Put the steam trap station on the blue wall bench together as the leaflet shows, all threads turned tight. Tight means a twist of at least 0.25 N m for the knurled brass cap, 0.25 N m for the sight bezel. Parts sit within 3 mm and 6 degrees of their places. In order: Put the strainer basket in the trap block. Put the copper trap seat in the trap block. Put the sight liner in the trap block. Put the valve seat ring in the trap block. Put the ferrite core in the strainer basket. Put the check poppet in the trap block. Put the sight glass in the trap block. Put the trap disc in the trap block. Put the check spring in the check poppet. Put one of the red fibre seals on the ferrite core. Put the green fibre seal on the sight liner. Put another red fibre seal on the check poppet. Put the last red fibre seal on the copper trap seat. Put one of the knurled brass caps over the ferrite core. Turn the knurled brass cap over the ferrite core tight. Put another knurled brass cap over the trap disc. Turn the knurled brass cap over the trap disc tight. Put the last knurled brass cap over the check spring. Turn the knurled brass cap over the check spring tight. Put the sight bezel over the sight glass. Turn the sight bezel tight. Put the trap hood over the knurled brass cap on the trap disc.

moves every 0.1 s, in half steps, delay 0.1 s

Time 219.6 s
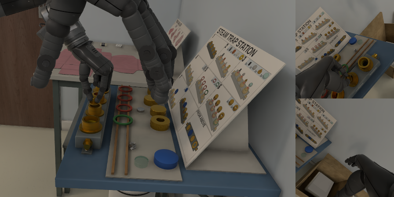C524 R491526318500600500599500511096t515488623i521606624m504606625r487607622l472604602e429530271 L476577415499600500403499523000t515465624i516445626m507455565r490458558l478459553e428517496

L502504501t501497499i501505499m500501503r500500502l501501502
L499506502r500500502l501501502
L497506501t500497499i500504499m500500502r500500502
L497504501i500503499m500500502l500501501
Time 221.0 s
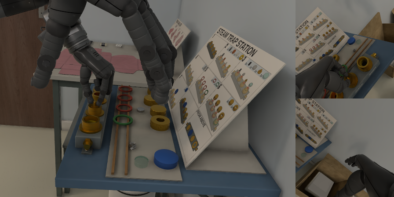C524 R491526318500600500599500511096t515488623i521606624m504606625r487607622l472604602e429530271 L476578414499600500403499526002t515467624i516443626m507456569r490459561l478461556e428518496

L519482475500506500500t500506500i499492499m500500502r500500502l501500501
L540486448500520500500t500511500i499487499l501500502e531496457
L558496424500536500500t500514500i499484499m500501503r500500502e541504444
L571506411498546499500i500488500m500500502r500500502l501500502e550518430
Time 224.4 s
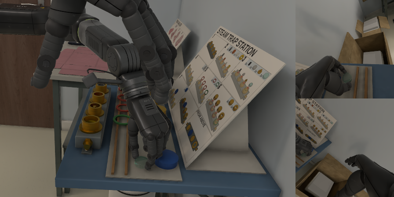C524 R491526318500600500599500511096t515488623i521606624m504606625r487607622l472604602e429530271 L508592374499600500437499578017t515476625i515433626m507456574r490460566l479461559e448537457

L462448526500498500500t501490498i501505498
L436444540500488500500t501490498i501506499m500500497r500500497l501500497e480442563
L423450551500480500500i501507499m500500497r500500497
L420456552500478500500m500500497r500500497l500500498
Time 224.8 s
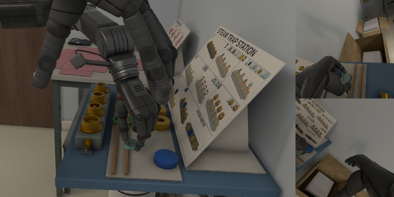C524 R491526318500600500599500511096t515488623i521606624m504606625r487607622l472604602e429529271 L498582381500600500432500573015t515474624i515432626m507456570r490460562l479461556e445527469

L420464554499478502500m500500497r500500497l500500498
L420470554499476502500
L422480553501476503500t501493499i501508498m500500497r500499498l500499498
L428492546501478503500e470472541
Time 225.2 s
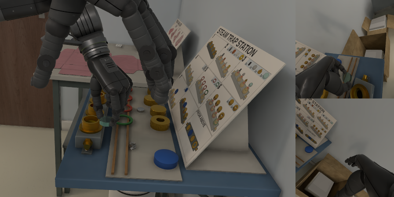C524 R491526318500600500599500511096t515488623i521606624m504606625r487607622l472604602e429530271 L482576391500600500421500562015t515474624i515432626m507456567r490460559l479460554e438519482

L452504531499484502500
L474512515500490500500t501492498m500500499r500499499l500499499
L492512506
L497504501502498501500
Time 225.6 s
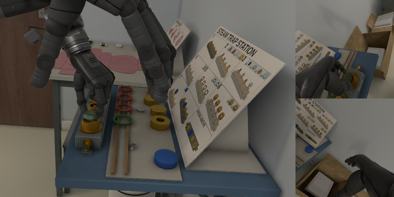C524 R491526318500600500599500511096t515488623i521606624m504606625r487607622l472604602e429530270 L476578395500600500417500555015t515474624i515433625m507456565r490459558l478459552e435518485

L497498501
hold
hold
hold
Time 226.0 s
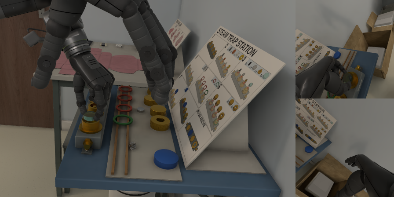C524 R491526318500600500599500511096t515488623i521606624m504606625r487607622l472604602e429530270 L476578395499600500416499555015t515474624i515433625m507456565r490459558l478459552e435518485

L499498502t501493499i501507499r499499500
L501500503t500494499i500506499
L501502504t500495499i500505499m500500501r500500501l501501501
L499506504t500496499m500500502r500500502l501501502
L499506504i501504499m500500503
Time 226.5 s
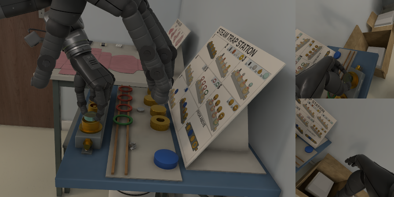C524 R491526318500600500599500511096t515488623i521606624m504606625r487607622l472604602e429530270 L476578396499600501416499555015t515474624i515432626m507456565r490458558l479459553e436518485

Lr500500502l500500502
Lt500496499m499500502r500501502
Li500503500m499500502l500501502
hold
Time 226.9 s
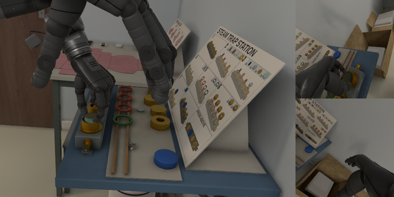C524 R491526318500600500599500511096t515488623i521606624m504606625r487607622l472604602e429530271 L476579396499600501416499555016t515475624i515432625m506456568r490459561l478460555e436519485

Lt500497500m500500502r500500501
L497500501500502500500t500499500i500502500m500500501
L497500501500506500500t500500499i500500499m500500499r500500499l500499499
L497500501498506499500t500501500i500499500r500500499
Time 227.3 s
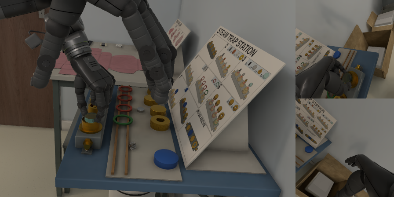C524 R491526318500600500599500511096t515488623i521606624m504606625r487607622l472604602e429530271 L476579396500600501417499555016t515475624i515432626m506456570r490459562l478461556e436519485

Lt500501500i500498500
L502492507t500502500i500497500
L507478517500498500500t500503500i500497500
L521474534500500500500t500503500i500495500m500500501r500500501l500500501
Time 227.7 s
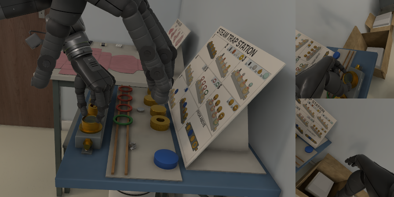C524 R491526318500600500599500511096t515488623i521606624m504606625r487607622l472604602e429530271 L477579396500600500418500557019t515477624i515429626m506456569r490459561l478460555e435519487

L537484556500508500500i500497500m500500502r500500502l500500502
L548498572500516500500m500500502r500501503
L552506580500518500500t500501500m500500504r500500502l500500502
L552508580500518500500r500500502
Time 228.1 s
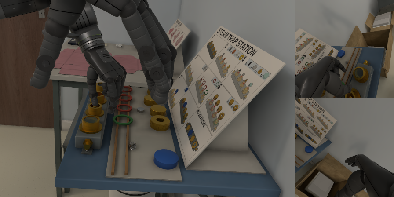C524 R491526318500600500599500511096t515488623i521606624m504606625r487607622l472604602e429530271 L485576407499600500422500562023t515479624i515426626m506456571r490460564l478460557e431523495

L553510578500518500500r500500502l501500501
L553512576500518500500i500501500m500500501e489528522
L551516577500518500500m500500501l501501501e493530517
L551516577501516498500e496530511
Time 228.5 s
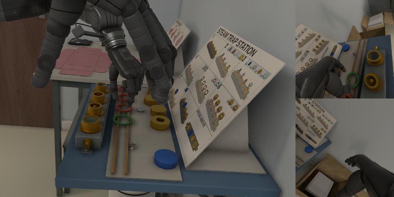C524 R491526318500600500599500511096t515488623i521606624m504606625r487607622l472604602e429530271 L496579423499600500430499571024t515480624i515426626m506457573r490460566l479460558e428529499

L551518575501516498500e498532508
L544520567501512498500
L529522547
L516514528500502500500
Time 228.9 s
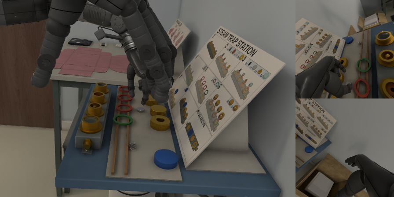C524 R491526318500600500599500511096t515488623i521606624m504606625r487607622l472604602e429530271 L506583436499600500437500578024t515480624i515426626m506457574r490460566l479461559e428535500

hold
L501498503
L498498499
hold
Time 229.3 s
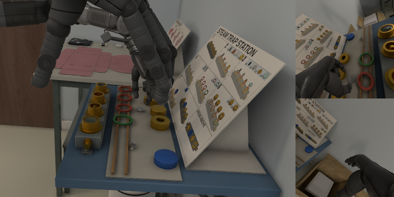C524 R491526318500600500599500511096t515488623i521606624m504606625r487607622l472604602e429530271 L507585439499600500437500578024t515480624i515426626m506457574r490460566l479461559e429535500

L497502501t501498500i500503500
L497518501i500503499m500500499r500500499
L497534501t500499500m500500501r500500501
L498538499t500499500i500503500m500500499r500500499
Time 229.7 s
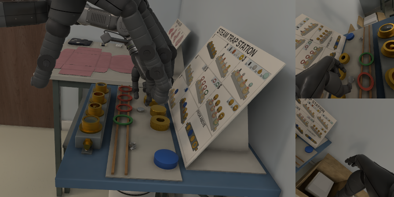C524 R491526318500600500599500511096t515488623i521606624m504606625r487607622l472604602e429530271 L507587439499600500437499578021t515478624i515429625m506457573r490460566l479461559e429537500

L498528499t500499500i500502500l500500499
L497514501m500500498r500500498
L497504501i500499500m500500501r500500501l500500501
hold
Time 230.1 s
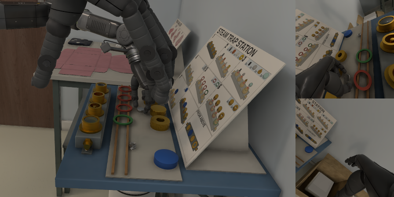C524 R491526318500600500599500511096t515488623i521606624m504606625r487607622l472604602e429530271 L507592439499600500437500578019t515478624i515431625m506457572r490460565l479461558e429539500

Li500498500
Li499498500
L497498501500498500500t500496500i500503500
L497498501500494500500
Lt500496500
L497498501500496500500t500496500i500504500
